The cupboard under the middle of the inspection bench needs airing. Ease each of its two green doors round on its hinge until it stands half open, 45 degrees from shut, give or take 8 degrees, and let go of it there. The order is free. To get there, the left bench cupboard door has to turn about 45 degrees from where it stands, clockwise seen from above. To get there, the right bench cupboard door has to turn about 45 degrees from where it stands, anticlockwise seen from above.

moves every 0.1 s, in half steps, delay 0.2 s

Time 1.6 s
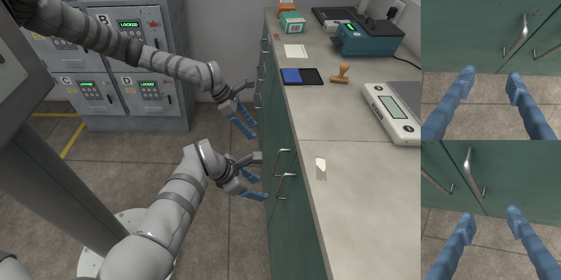C548 R530651336564576515523500403045e458573251 L531646388560578484479496402045e423594447

R581558546504498476500e490538599 L582566432499512478500
R572550534 L572558449
R562544524 L563548462
R551532516 L548538476
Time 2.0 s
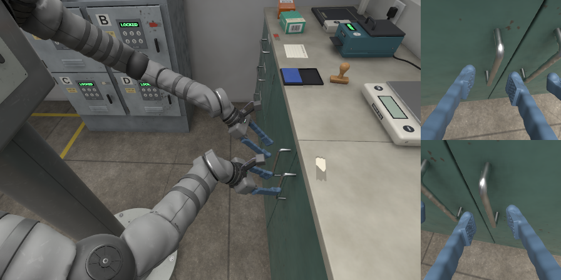C548 R543660345576563518524500403045e456582266 L545657375571567477469500405045e427600434

R537524509 L535526485
R523516502 L521518493
R513508501 L512508497
hold
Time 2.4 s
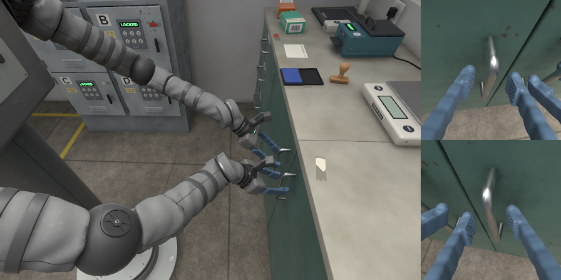C548 R550666348577561519524500403045e455583278 L552663371571566476469500405045e433600424

hold
hold
R500500500500500500460 L500500502500500500460
R500500500500500500460 L500500502500500500460
R500500500500500500460 L500500500500500500460
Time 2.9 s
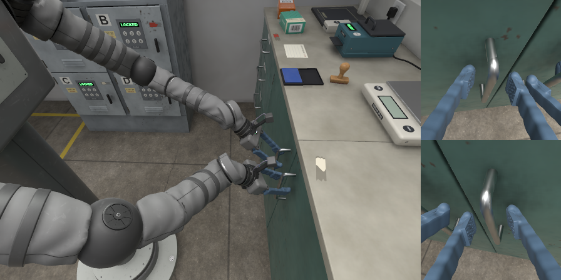C548 R552666348577561519524500403045e455584281 L553663371572566476469500405045e435599423

R500500500500500500462 L500500500
hold
L500500500500500500468
hold
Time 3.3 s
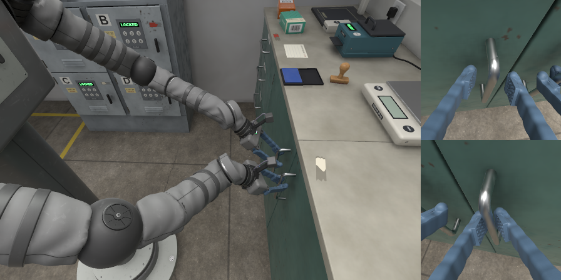C548 R552666348577561518524500403011e455584281 L553663371572566476469500405032e435599423

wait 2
R490500500 L492500500
R478500501500498500500 L480500503
R457500500500496500500 L456500507500502500500
R432500499500494500500e495510437 L431500513500504500500
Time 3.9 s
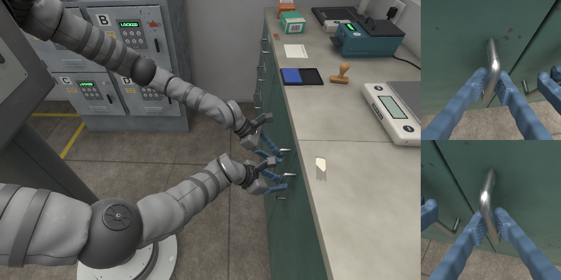C548 R551666348577561519524500403011e455584281 L553663371572566477469500405011e434599423

R404500495500490502500e487512417 L402500522500506500500
R386500489500488502500e481516406 L388500530500506500500
R374500484500486502500e473518400 L378500539498506500500
R367500478500486500500e467520401 L371500547500508500500
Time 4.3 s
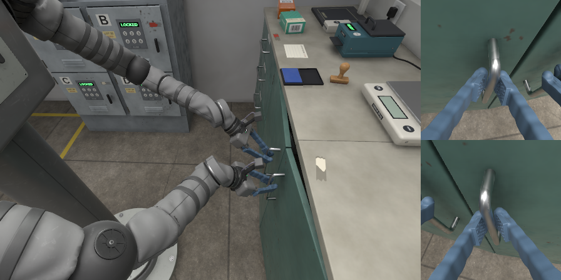C548 R541666347576561522528499404011e454585272 L543663373571565475466501406011e427602429

R365500470500486500500e461518402 L371500553500508500500
R367500463500486500500e457516403 L372500559500508502500
R370500456500486502500e454512406 L378500565500508502500
R372500451500486502500e452508407 L382500571500508502500
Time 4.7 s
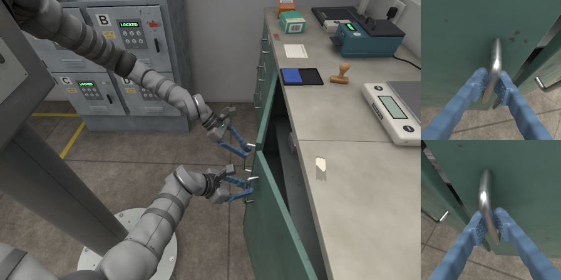C548 R520666343574561528535499406011e449588256 L522663380570565471462500408011e412603443

R372500443500486500500e448504408 L383500577500506500500
R375500438500486500500e446498408 L386500582500506500500
R378500432500488500500e442494407 L390500589500506500500
R383500426500488500500e440488408 L395502592502508501500
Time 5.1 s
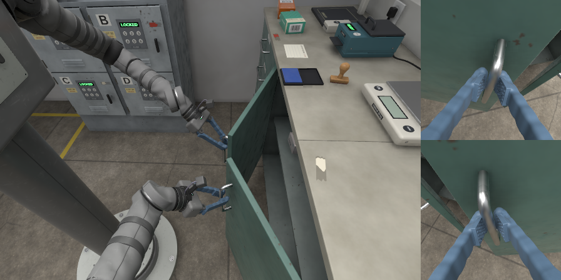C548 R499666336571561534543500410011e442590241 L503663391569565468458500409011e397597458

R390500424500488500500e441482412 L404502594502508501500
R401500426498488500500 L415502589502506501500
R418500434498490500500 L429500580502504501500
R434502442498492500500 L445502567502504501500
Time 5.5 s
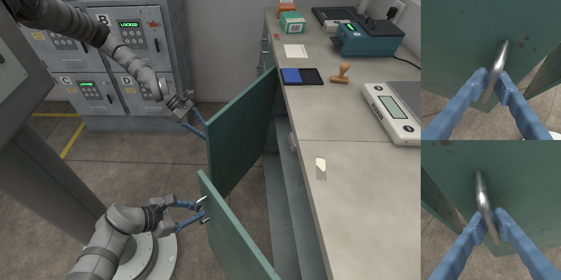C548 R481666324569561539549500413011e433588226 L487663404567565464453500412011e384585470

R452500456498494500500 L461502551
R468500469500496500532 L474502535500502500531
R481500480 L485502522
hold
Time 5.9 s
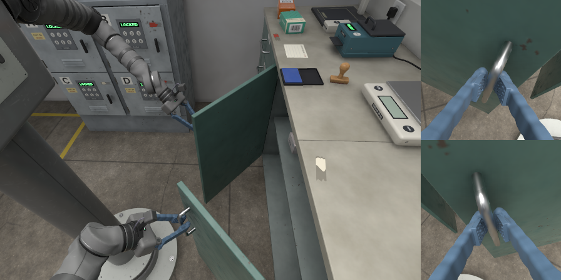C548 R470666316567561542554500416010e425585216 L478663414566565463451500413011e378574477

L498500507
hold
hold
hold
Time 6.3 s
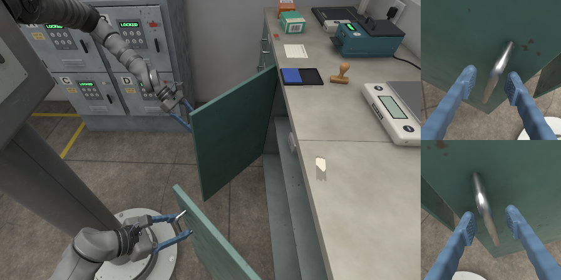C548 R469666314566561543554500416043e423584214 L477663417566565463451500413042e376573478

hold
R488490493 L487488507
R473476482500500500540e488482478 L473474517500500500540
R451456469500500500540 L451454529500500500540
R437442462500500500540 L438440534500500500540
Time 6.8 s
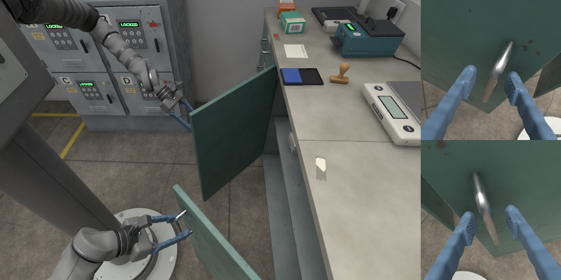C548 R468666313567561543554500416043e423584214 L476662417566565463451500413042e376572478

R432438459500500500540 L435434537500500500540
R435440461500500500540 L436436534500500500540
R448450466500500500540 L449446527500500500540
R461462475500500500540 L460460520500500500540
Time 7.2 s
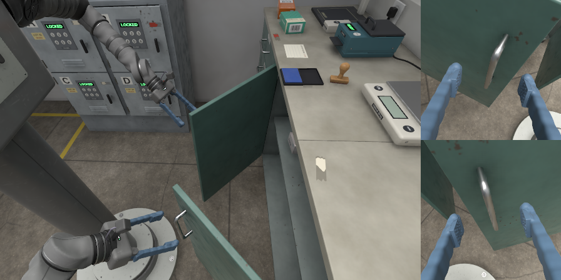C548 R459657307566562543554500416083e418579207 L466654423566566463451500413082e368562482

R475478483500500500540e485482483 L476474512500500500529
R488490493500500500529
R495496497
hold
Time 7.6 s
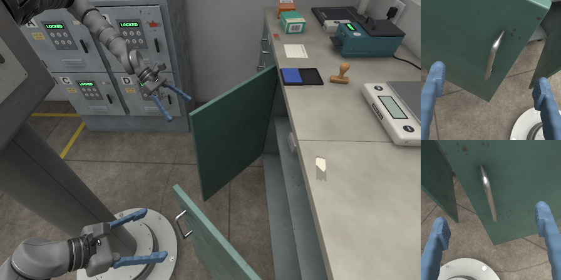C548 R452651303566562543554500416124e412575201 L460647426566566463451500413124e362552484

hold
hold
hold
hold
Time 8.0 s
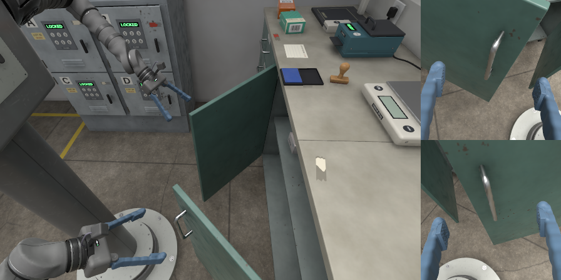C548 R452651303566562543554500416124e412574200 L460647426566566463451500413124e362552484

hold
hold
hold
hold
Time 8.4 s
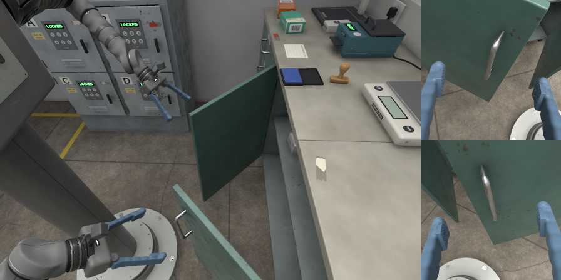C548 R452651303566562543554500416124e412574200 L460647426566566463451500413124e361552484

done
